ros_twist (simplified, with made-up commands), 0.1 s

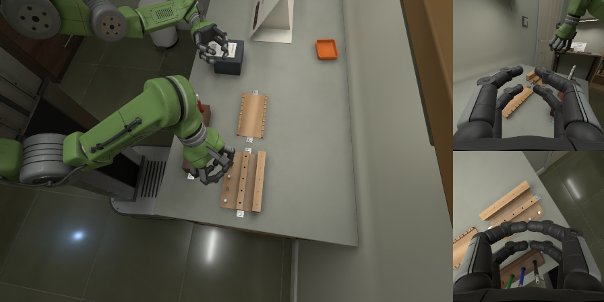R 507 -140 176, 28 -21 -94, -62 -79 -1, 0, tips 18 -8 130, 18 5 130, -18 9 131, -18 -9 131. L 477 251 190, 49 -87 0, -87 -49 0, 18, tips 18 17 147, 18 -17 147, -18 -17 147, -18 17 146. Base. Camera 561 -296 716, -7 37 -93, 100 6 -5

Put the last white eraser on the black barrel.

right_twist: {linear: {x: -0.176, y: 0.121, z: 0.004}, angular: {x: 0.00, y: 0.00, z: 0.00}}
right_gripper: {position: 0.000}
right_thumb: {thumb_x: 0.000, thumb_y: 0.000, thumb_z: 0.000}
right_index: {index_x: 0.000, index_y: 0.010, index_z: -0.003}
right_middle: {middle_x: 0.000, middle_y: 0.000, middle_z: 0.000}
right_ring: {ring_x: 0.000, ring_y: 0.000, ring_z: 0.000}
left_twist: {linear: {x: -0.002, y: 0.003, z: 0.000}, angular: {x: 0.00, y: 0.00, z: 0.00}}
left_gripper: {position: 0.017}
left_thumb: {thumb_x: 0.000, thumb_y: 0.000, thumb_z: 0.000}
left_index: {index_x: 0.000, index_y: 0.000, index_z: 0.000}
left_middle: {middle_x: 0.000, middle_y: 0.000, middle_z: 0.000}
left_ring: {ring_x: 0.000, ring_y: 0.000, ring_z: 0.000}
cmd_vel: {linear: {x: 0.000, y: 0.000}, angular: {z: 0.00}}
